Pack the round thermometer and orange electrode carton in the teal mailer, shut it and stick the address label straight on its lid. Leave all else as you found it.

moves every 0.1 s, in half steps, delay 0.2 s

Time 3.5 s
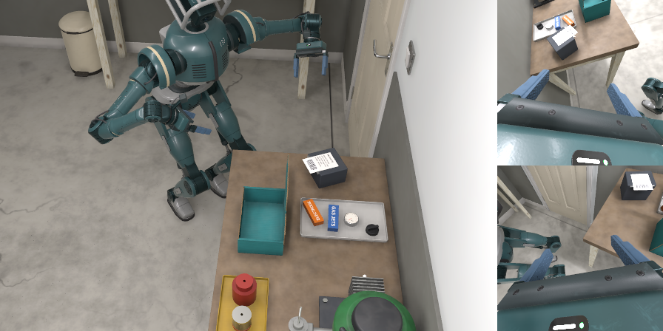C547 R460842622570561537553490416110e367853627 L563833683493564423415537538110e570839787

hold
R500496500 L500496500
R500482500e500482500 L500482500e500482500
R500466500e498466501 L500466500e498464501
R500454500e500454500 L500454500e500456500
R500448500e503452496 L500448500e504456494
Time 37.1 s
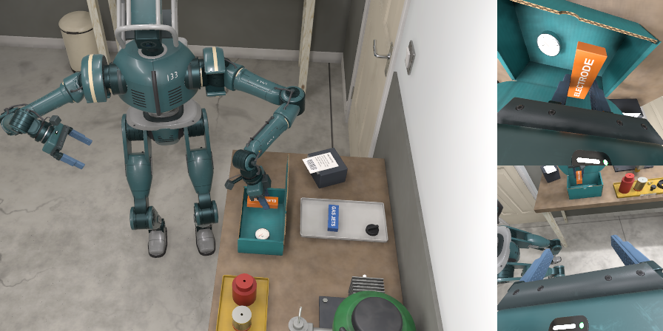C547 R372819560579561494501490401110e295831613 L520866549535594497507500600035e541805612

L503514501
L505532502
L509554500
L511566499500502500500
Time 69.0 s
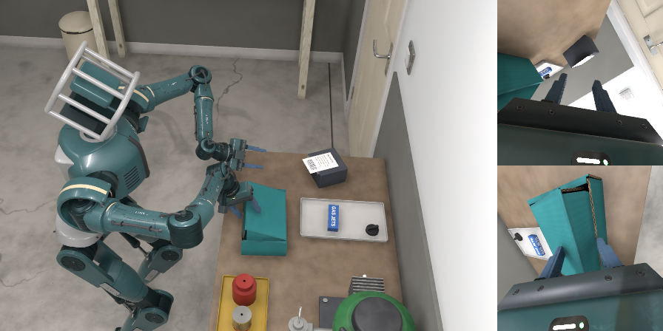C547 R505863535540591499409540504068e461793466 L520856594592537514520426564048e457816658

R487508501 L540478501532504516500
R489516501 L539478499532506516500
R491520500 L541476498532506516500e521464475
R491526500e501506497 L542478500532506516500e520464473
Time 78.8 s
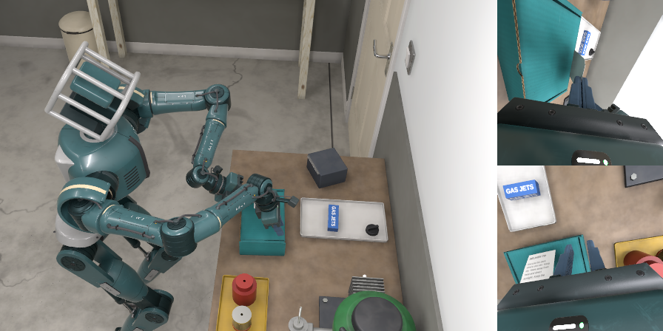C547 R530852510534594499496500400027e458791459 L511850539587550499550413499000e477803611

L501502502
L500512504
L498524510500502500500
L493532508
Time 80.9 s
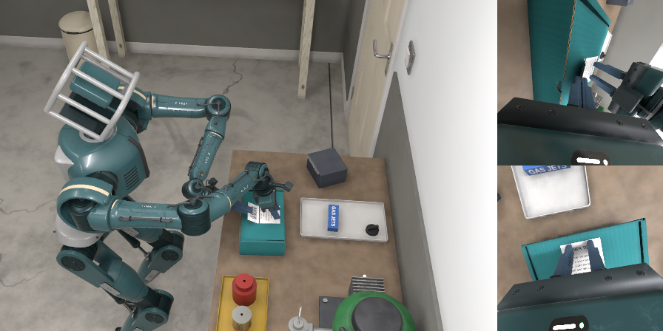C547 R529868538534594499496500400027e466800481 L506867541586550498550414498000e477813609

L500492500
L487488500
R499508498 L473482504
R499496498 L471480514
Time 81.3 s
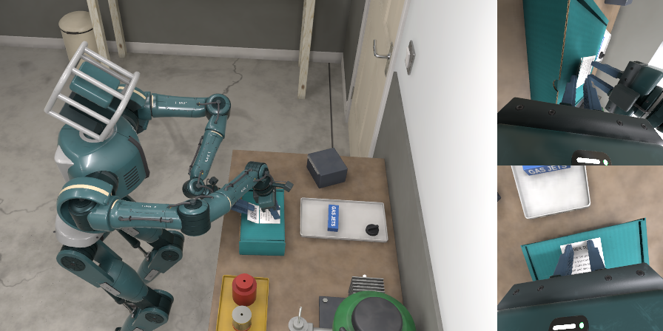C547 R529868538534594499496500400027e466800481 L506865541587550498550413498014e477811609

R495484498 L479478530500500500504e499480522
R478480499 L488474554499500507500e496470557
R459486502e499488487 L498472576501500515515e487464590
R456502501e494482483 L505470590502500523500e476460613
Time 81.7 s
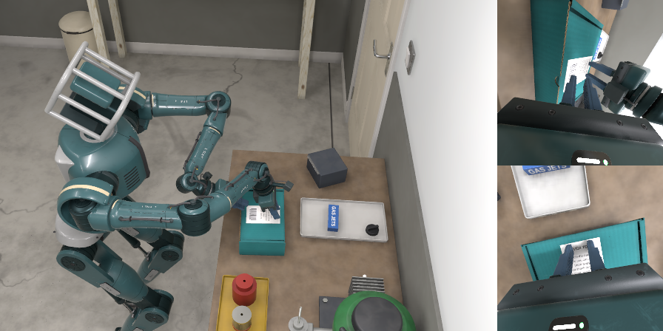C547 R527866538534594499496500400027e465798480 L500860547586552497552414498018e477807616

R464514499 L508468591503500530522e463458619
R478520499 L512460592502500532500e451460616
R492522502 L512462587502500532518e444464602
R500516500 L515460588501500530500
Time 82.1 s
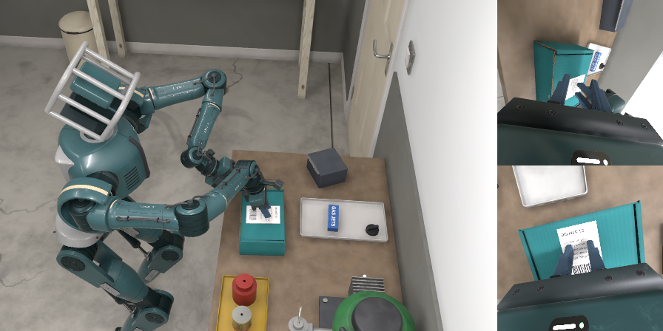C547 R519867539534594498497500400027e465796477 L501853564575566498566425497046e469799640

R500508500 L514460582500500529500
R499496498 L511472561500498520500
R493484499 L508480540501498511500
R478480499 L504490522502500504500
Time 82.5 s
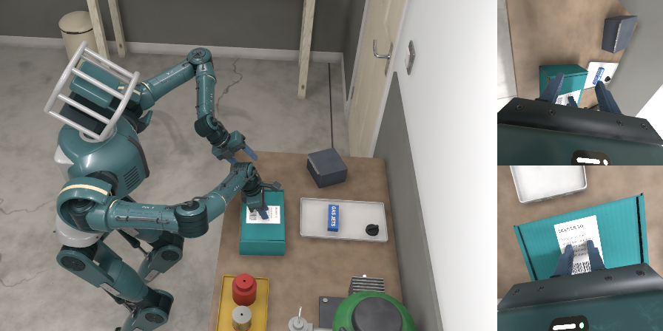C547 R519868539534594499496500400027e465796477 L504845582560580498580440498060e457794657

R461486501
R457502503
R465514501
R478522501
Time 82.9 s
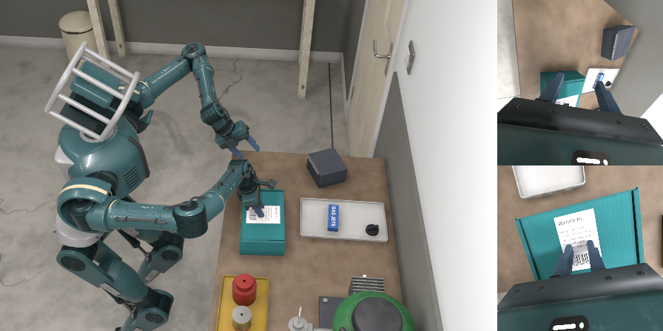C547 R512866539534594499497500400027e464794474 L504843586557582498582443497060e455794659

R491522500 L500500500
R498516501
hold
hold
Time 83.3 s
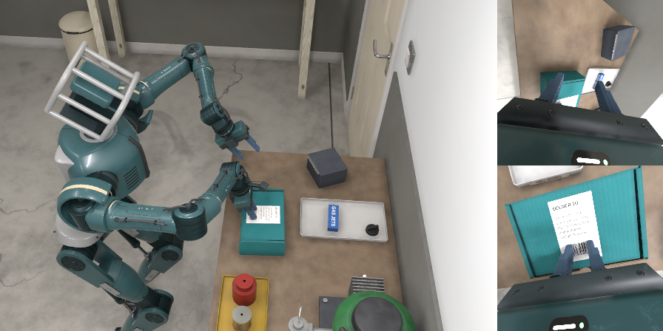C547 R509869539535594499496500400027e464795473 L504843586557582499582443497060e455794659

hold
hold
hold
L503500501
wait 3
R500488500
R499464498498500501517
R498428492e488458488 L500500500
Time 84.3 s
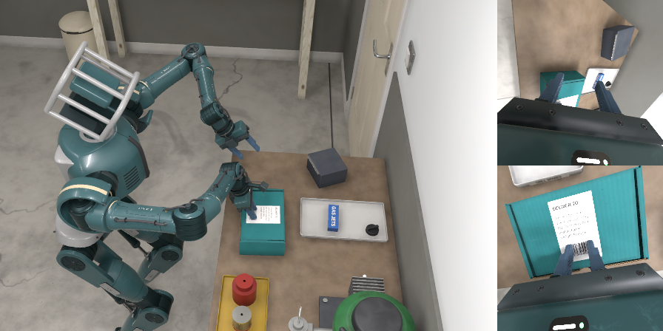C547 R509868539534594499496500400027e464794473 L505843586557582499582443497060e455794659

R493406481500500500536e480444476
R486404460
R479416441500500500524
R475428428
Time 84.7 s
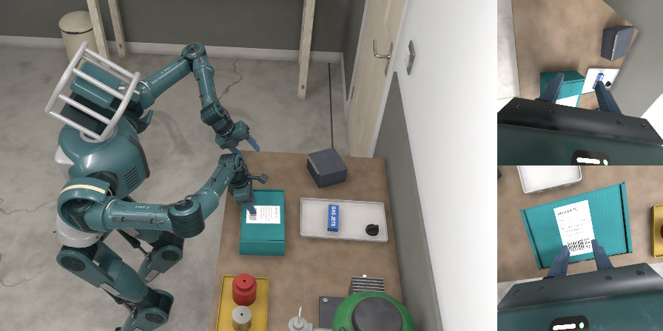C547 R508852536534594498496500400051e459784468 L505843586557582499582443497060e455794659

R473438424
R477454438
R484470457
R492486479
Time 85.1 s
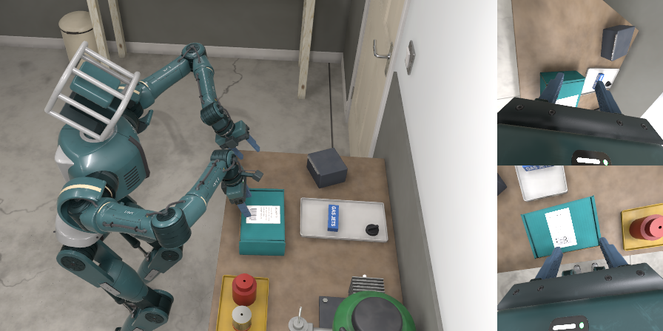C547 R503838521535594499496500400071e450779453 L505843586557582499582443497060e455794659

hold
hold
hold
hold
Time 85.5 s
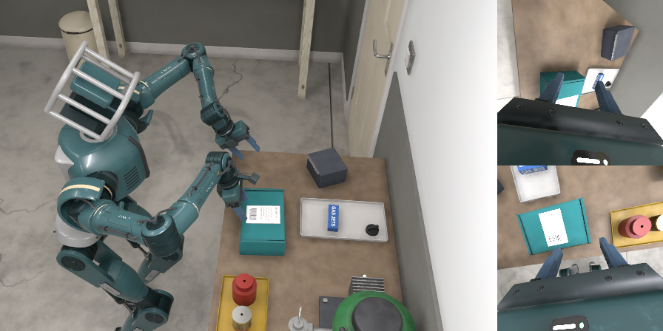C547 R501835517535594499496500400071e449779451 L505843586557582499582443497060e455794659

hold
hold
hold
hold
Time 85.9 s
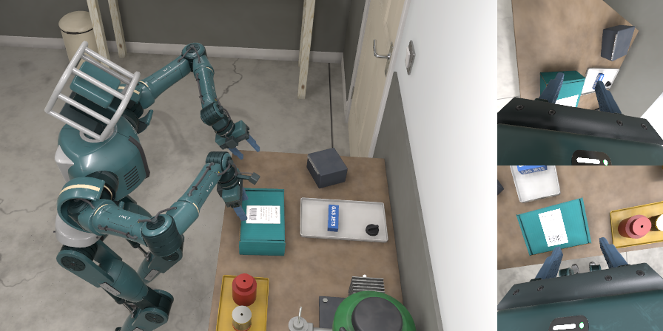C547 R501835517534594498496500400071e449779451 L505843586557582499582443497060e455794659

hold
hold
hold
hold
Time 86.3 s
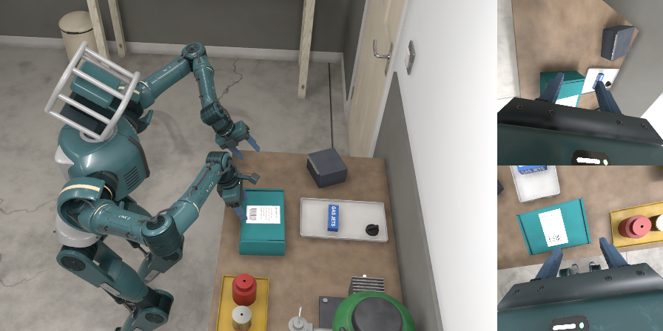C547 R501835517534594498496500400071e449779451 L505843586557582499582443497060e455794659

done
